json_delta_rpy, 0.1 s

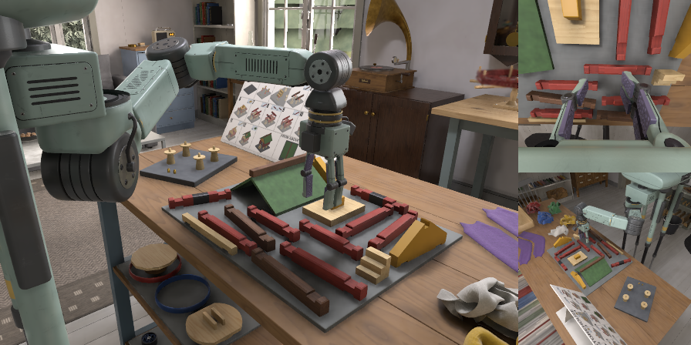R 624 -106 914, -1 0 -100, 3 -100 0, 54. Base. Camera 65 -613 1253, 58 73 -37, 78 -62 0

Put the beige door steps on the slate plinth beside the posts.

{"arm": {"position": {"x": -1.3, "y": -24.3, "z": -3.5}}}
